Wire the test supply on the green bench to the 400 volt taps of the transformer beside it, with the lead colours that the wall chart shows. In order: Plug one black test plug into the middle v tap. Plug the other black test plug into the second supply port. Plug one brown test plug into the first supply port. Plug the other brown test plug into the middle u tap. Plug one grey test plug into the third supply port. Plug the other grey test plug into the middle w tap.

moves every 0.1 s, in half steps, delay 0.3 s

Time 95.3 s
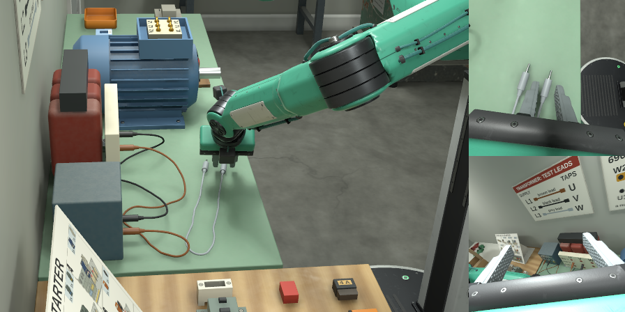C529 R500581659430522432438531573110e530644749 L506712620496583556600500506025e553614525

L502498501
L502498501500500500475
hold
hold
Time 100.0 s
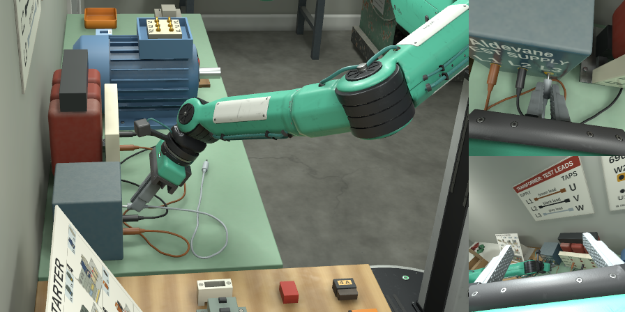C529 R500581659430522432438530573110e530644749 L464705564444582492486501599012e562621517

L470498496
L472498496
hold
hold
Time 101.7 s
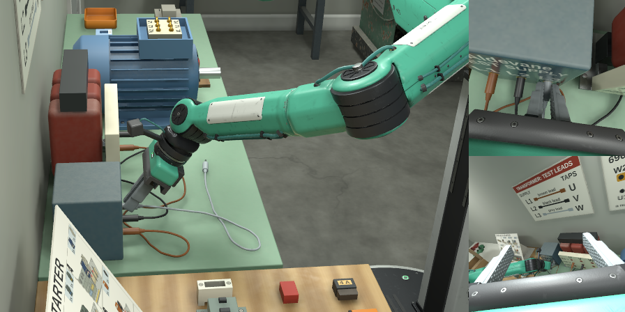C529 R500581659430522432438531573110e530644749 L461705563443582492486501599012e561622518

hold
hold
L516478502
L532458505500504500500e513472475
L546446519500514500500e518464468
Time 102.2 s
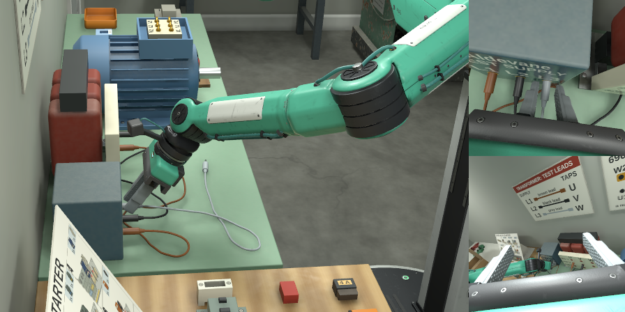C529 R500581659430522432438531573110e530644749 L461705564443582492486501599026e561622518

L554452532500528500500e523466466
L550472544500542500500e520476473
L539494550502550501503e512482483
L534506553502554501500
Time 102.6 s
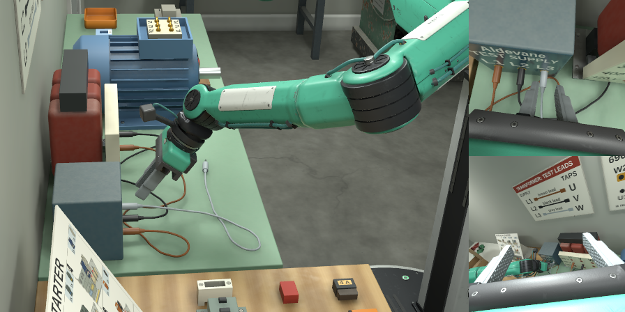C529 R500581659430522432438531573110e530644749 L468697567443582496493501600026e563617513

L532506552500554500500
L537506551500554500500
L539508552500554500500e485470507
L539508552501554498500e476462515
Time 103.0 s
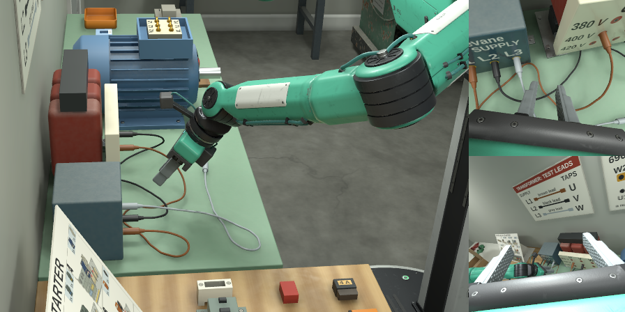C529 R500581659430522432438531573110e530644749 L476695577445582517529500596029e567612508

L539508552501554498500e472462520
L539506550502554501500e473476522
L539506550502554501500
L540506548500554500500
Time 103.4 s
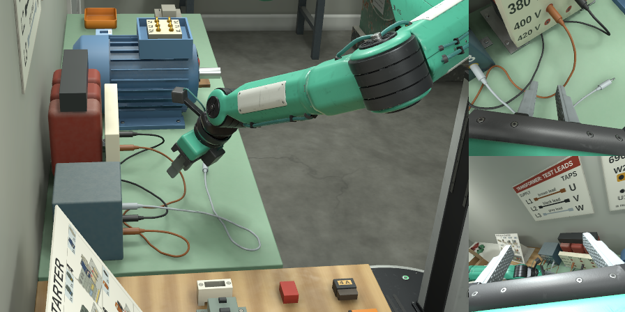C529 R500581659430522432438531573110e530644749 L484697588456582537564500577029e564607509

L544506550500554500500
L541506546502550501500
L536506541502546501500
L528504529500536500500
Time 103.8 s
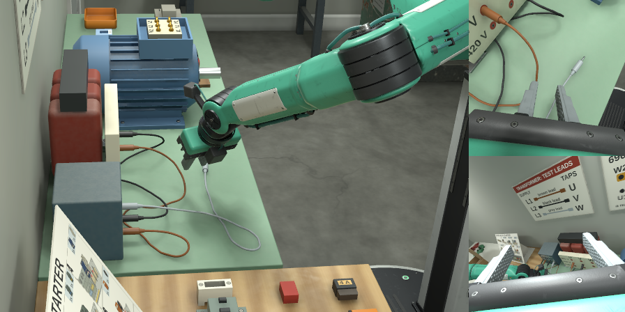C529 R500581659430522432438531573110e530644749 L491699598473582551588500547029e561604512

L520502522500524500500
L511500510500512500500
hold
hold
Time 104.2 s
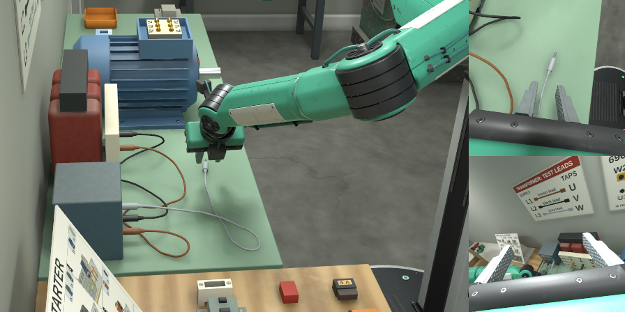C529 R500581659430522432438531573110e530644749 L498700606489581557598500519029e561612514

L502498501
L501500503
L500510519
L496522535500500500497
L493532550
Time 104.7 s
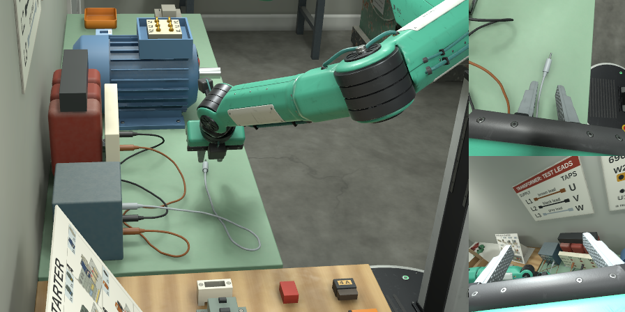C529 R500581659430522432438531573110e530644749 L499701607491581558599500516029e561614515

L491536556
L496536547
L497532531
L499526515
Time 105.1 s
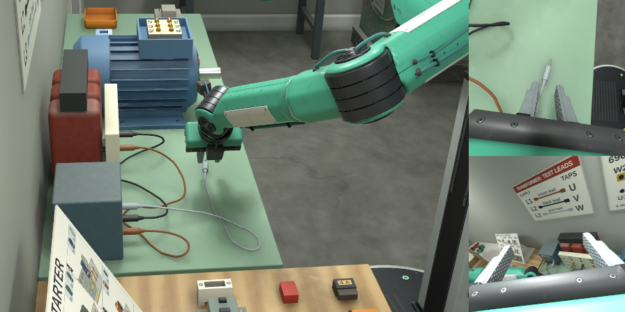C529 R500581659430522432438531573110e530644749 L497705613491581558599499516026e557617520

L501522504
L502512501
hold
L503498499
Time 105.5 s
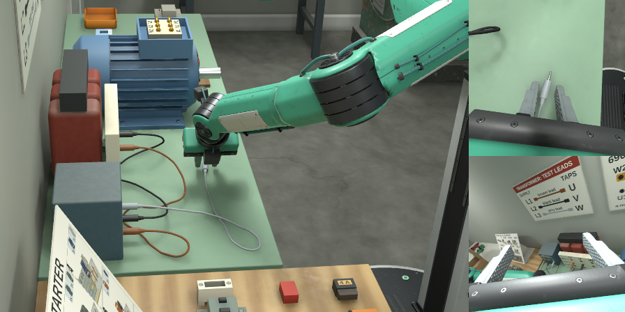C529 R500581659430522432438531573110e530644749 L496712620491581558599499516026e554622527

L503498499500498500474
hold
hold
hold
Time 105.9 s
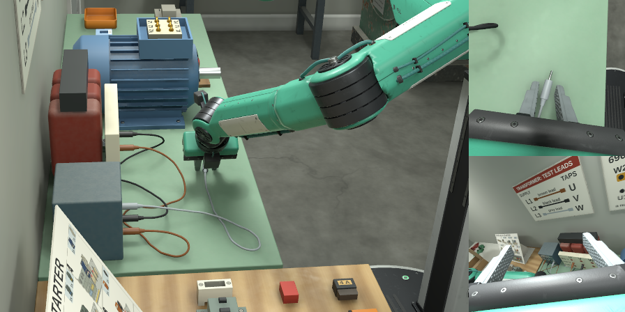C529 R500581659430522432438531573110e530644749 L496714621491581558599500516026e554623528

hold
hold
L500476500500490500500e490472499
L496456501499478502500e482444498
L483444505497466501500e475422504
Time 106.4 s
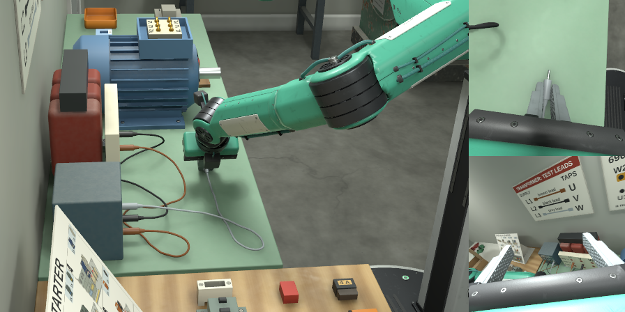C529 R500581659430522432438531573110e530644749 L496714621491581558599499517012e554623527

L479448512498458499500e473428516
L471458517500454500500e475444523
L467470522500452500500
L461480526500450500500
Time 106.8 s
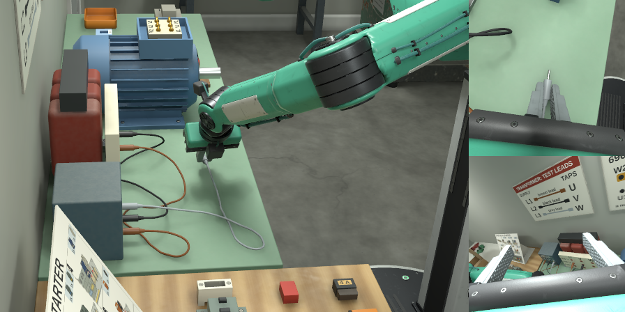C529 R500581659430522432438531573110e530644749 L494707621482582555595500531012e550613527

L454480528502448501500
L452482527501444503500
L451480525501442503500e490550539
L452482527499442502500e483540553
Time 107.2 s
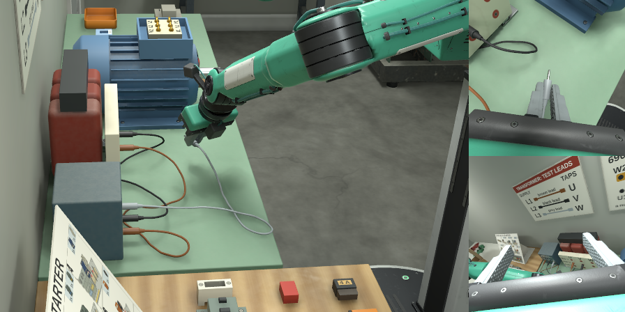C529 R500581659430522432438531573110e530644749 L487701626465582546580500561012e546607532

L452482527499442502500e476528566
L454484526500444500500
L454486522500444500500
L459490515499448502500
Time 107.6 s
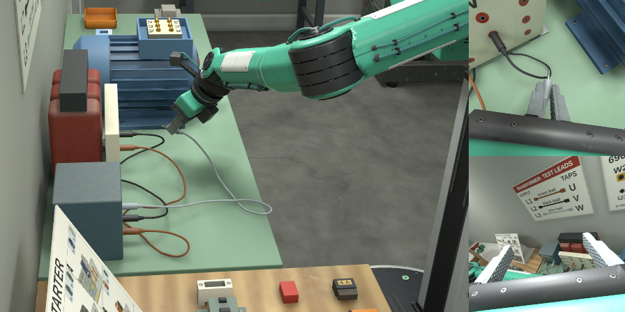C529 R500581659430522432438531573110e530644749 L476697631449581528549500587012e544617540

L463496508499454502500
L468502501500462500500
L474506495500470500500
L485504495499480502500
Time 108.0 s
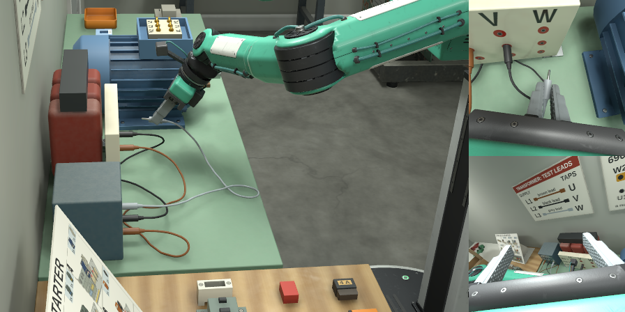C529 R500581659430522432439531573110e530644749 L466695636442581506511501599012e540622555

L495502496
L501498498500498500500
hold
hold
